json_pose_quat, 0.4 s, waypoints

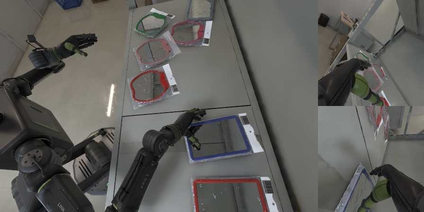R 513 -512 36, 42 -59 -69, 78 62 -6, 96, tips 18 -17 120, 21 94 127, 4 106 125, -13 107 122, -28 104 102. L 463 74 202, 59 -78 -20, -79 -61 3, 96, tips 15 12 123, 21 -106 124, 4 -106 125, -13 -107 122, -28 -104 102. Camera 344 -623 648, 20 44 -88, 69 -70 -19
{"right": {"position": [0.513, -0.512, 0.036], "rotation": [0.343, 0.388, 0.833, -0.194], "gripper": 0.096, "thumb": [0.018, -0.017, 0.120], "index": [0.021, 0.094, 0.127], "middle": [0.004, 0.106, 0.125], "ring": [-0.013, 0.107, 0.122], "little": [-0.028, 0.104, 0.102]}, "left": {"position": [0.463, 0.074, 0.202], "rotation": [0.289, 0.699, -0.336, 0.561], "gripper": 0.096, "thumb": [0.015, 0.012, 0.123], "index": [0.021, -0.106, 0.124], "middle": [0.004, -0.106, 0.125], "ring": [-0.013, -0.107, 0.122], "little": [-0.028, -0.104, 0.102]}}

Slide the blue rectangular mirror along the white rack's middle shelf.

{"right": {"position": [0.474, -0.481, 0.105], "rotation": [0.290, 0.443, 0.825, -0.196], "thumb": [0.016, -0.013, 0.123], "index": [0.021, 0.106, 0.124]}, "left": {"position": [0.462, 0.075, 0.202], "rotation": [0.290, 0.698, -0.336, 0.562]}}
